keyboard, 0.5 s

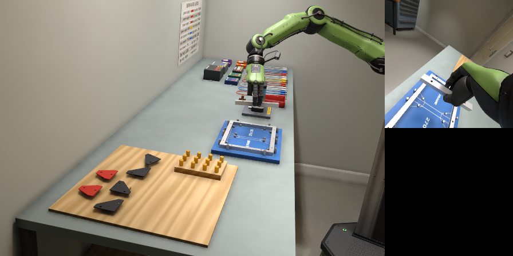R 270 424 1406, 6 100 -6, -17 -5 -98, 10, tips 14 35 124, 23 59 125, 6 59 125, -10 43 56. Base. Camera 592, 3 36 93, 100 -7 0

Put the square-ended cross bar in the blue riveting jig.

> d1 f54 x10
